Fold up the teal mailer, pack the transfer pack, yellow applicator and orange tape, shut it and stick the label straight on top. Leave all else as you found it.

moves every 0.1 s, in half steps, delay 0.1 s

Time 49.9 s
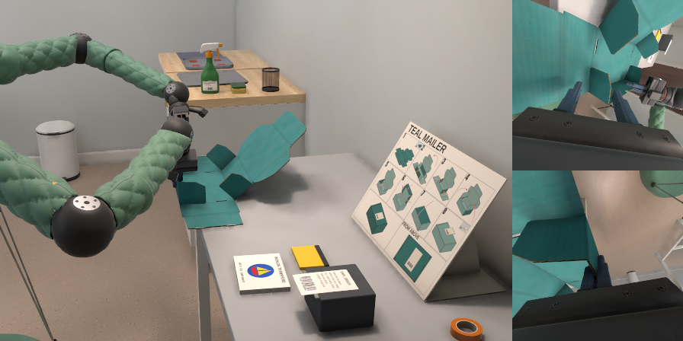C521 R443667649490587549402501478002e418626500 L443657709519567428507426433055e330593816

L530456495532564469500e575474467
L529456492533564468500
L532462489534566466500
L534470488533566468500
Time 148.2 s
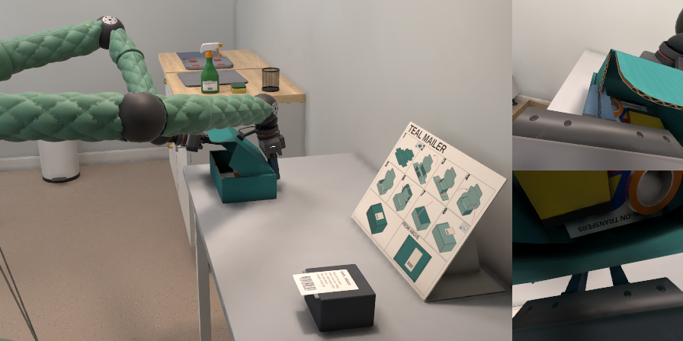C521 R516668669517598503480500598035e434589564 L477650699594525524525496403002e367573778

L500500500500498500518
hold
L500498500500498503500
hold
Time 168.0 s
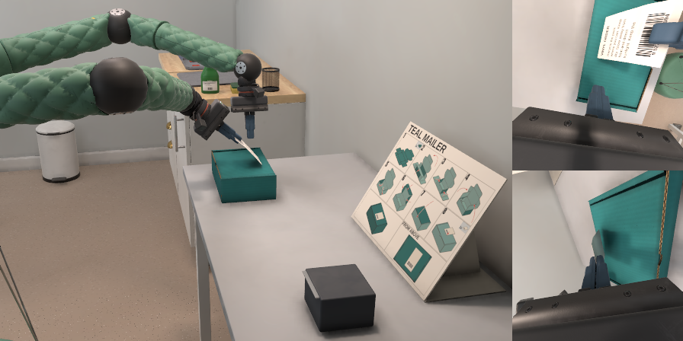C521 R489639667575565514437576488000e430566539 L497645691504598479402500482000e382564758

R476526494 L510504419e546516434
R477526495 L510502422e542516435
R480528495 L508502433
R481534496 L507502446500500500500
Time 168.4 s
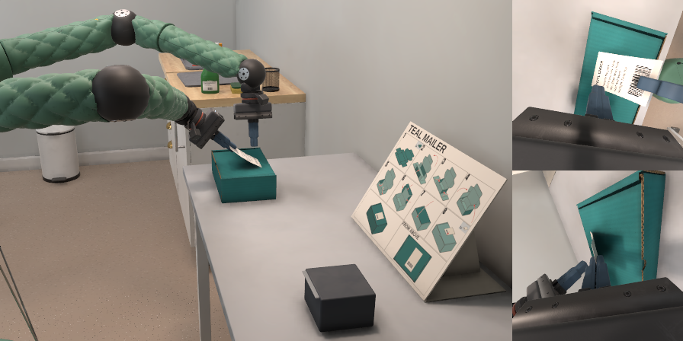C521 R485645666575565514437576488000e430570538 L500646675504598479402500481000e388564749

R487532499 L503500470
R492528500e506524517
R494516500 L497496500
R496504502
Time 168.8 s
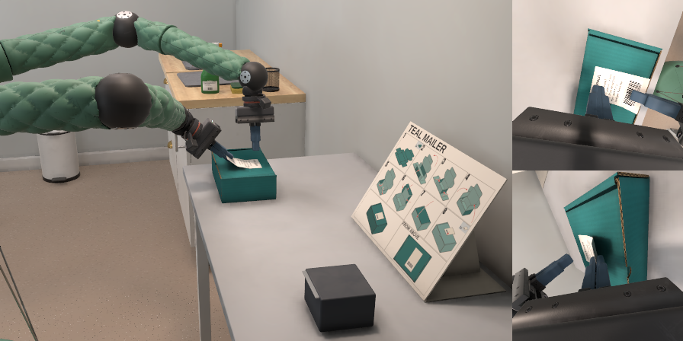C521 R483652665575565514437576488000e431574539 L501647669504598480402500481000e391565744

hold
hold
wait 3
L499496499
hold
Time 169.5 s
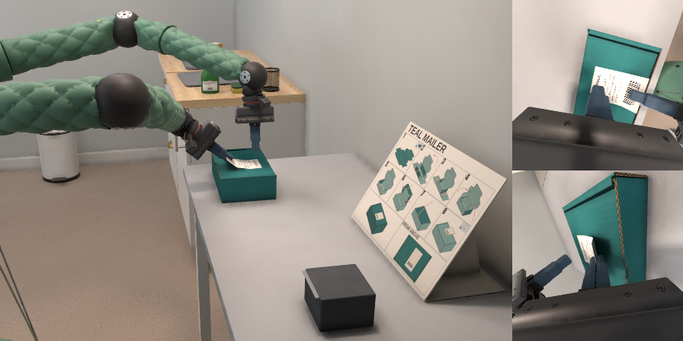C521 R483653665575565514436576488000e431574539 L501647669504598479402500482000e391565744

R497496503
L497496500
hold
hold
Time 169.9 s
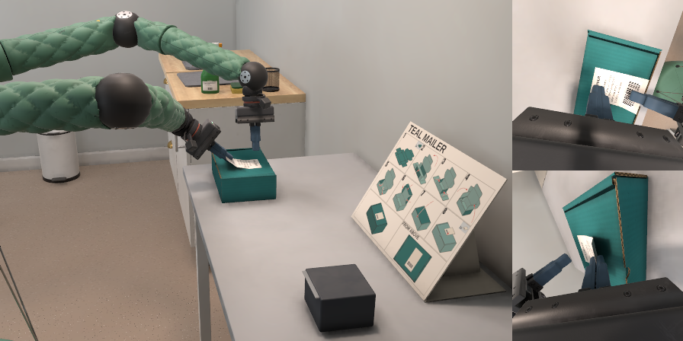C521 R482653666575565514436576488000e431574539 L501647669504598479402500482000e391565743

L497516500
L497536500
L497542500e515536481
L497534500e514534483
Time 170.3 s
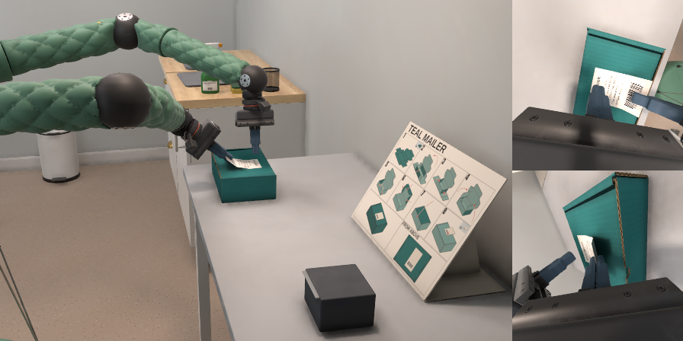C521 R482653666575565514437576488000e431574539 L501651669504598479402500482000e391568743

L497526500e512532484
L496522502
L497512500
hold
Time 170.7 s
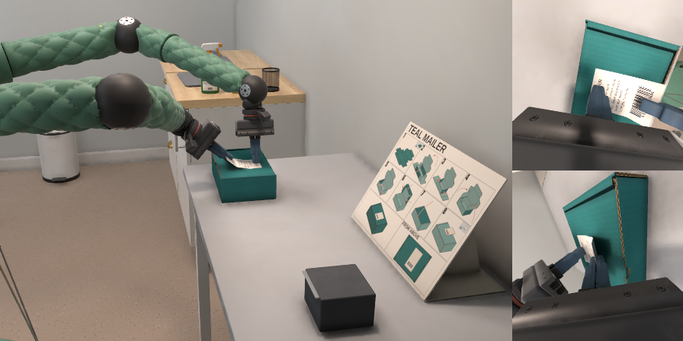C521 R483653666575565514437576488000e431574539 L501657669504598479402500482000e392570743

hold
R497494500500500500512
R497492500
R496492499
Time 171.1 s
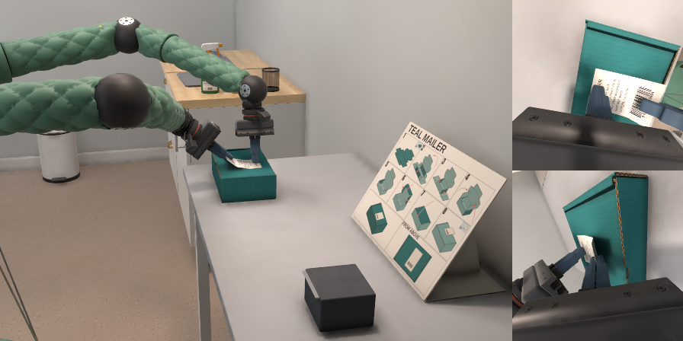C521 R483652666575564514437576488000e431574539 L501657669504598480402500482000e392570743

hold
hold
R497496500
R489488498
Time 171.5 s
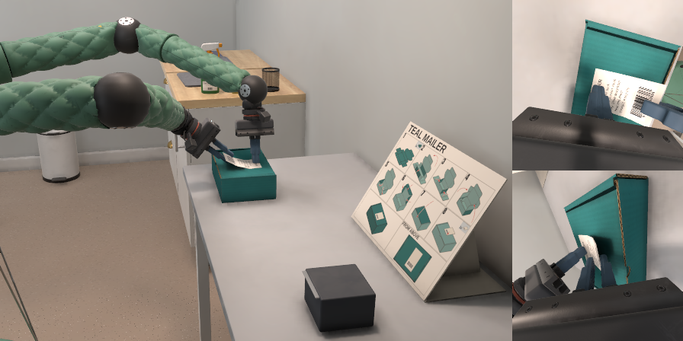C521 R482652666575564514437576488012e431574539 L501657669504598480402500482000e392570743

R479480496
R470472494
R467466488
R476460464e491482469
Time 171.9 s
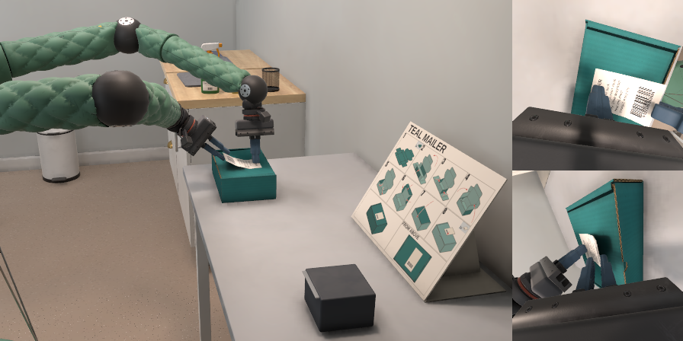C521 R478649665575565514437576488012e430572538 L501657669504598480402500482000e392570743

R488458437e483478443
R496452411e472474416 L497508500
R497442393
R495438386
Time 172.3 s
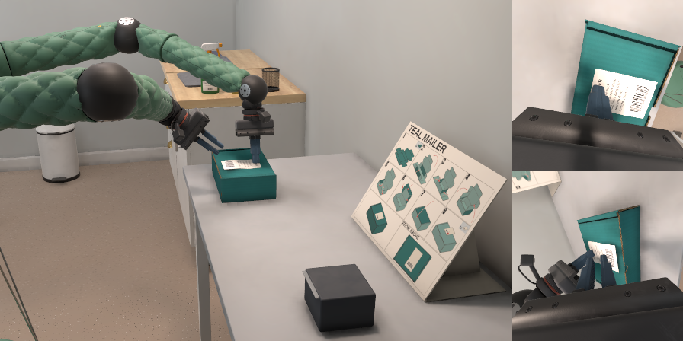C521 R475640653575564514437577488012e426566525 L501657669504598480402500482000e392570743

R495440388e450484393
R495438388e443480394
R495442397 L496508502500500500500
R496456422
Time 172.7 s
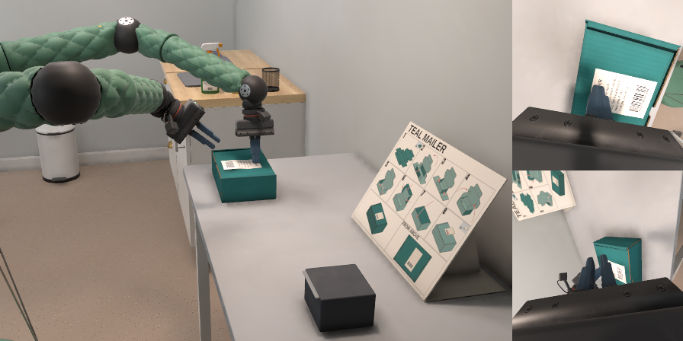C521 R475627628575564515437577488012e414561499 L501657669504598480402500482000e392570743

R497468448
R498482476
hold
R497498503
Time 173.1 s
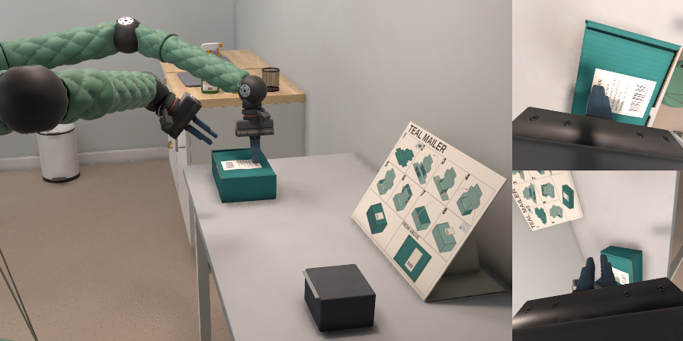C521 R474621615575564515437576488012e406560487 L501657669504598480402501482000e392570743

hold
L497504500
L496488499
L490472499
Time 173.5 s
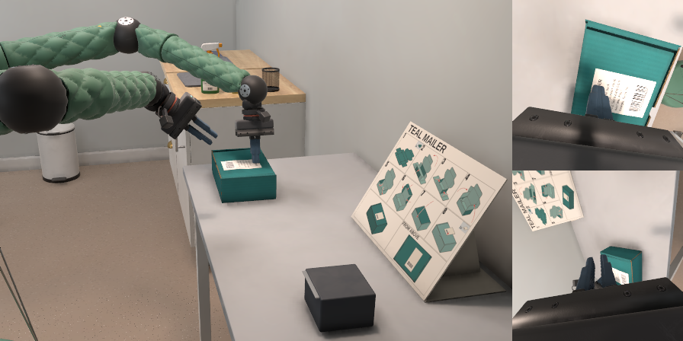C521 R474621615575564514437576488012e406560487 L501657669504598480402500482000e392570743

L470470497
L450480494e492490514
L452504493e497504509
L467520497e504514498
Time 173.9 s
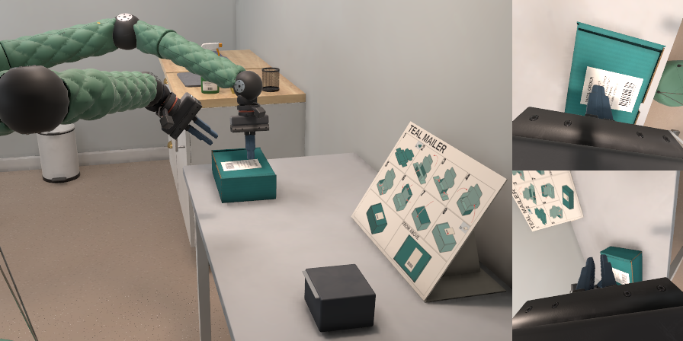C521 R474621615575565514437576488012e406560487 L496653668504598480402500482000e390567746

L483530498e511528491
L494522500
L497512500
hold
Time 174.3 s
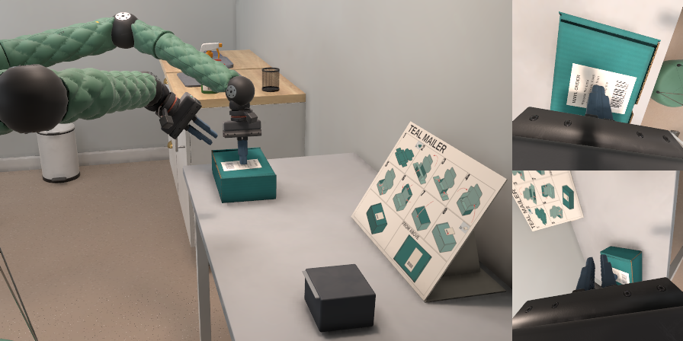C521 R474621615575565514437576488012e406560487 L492657667504598480402500482000e389567748

hold
hold
L496490502
L490474499
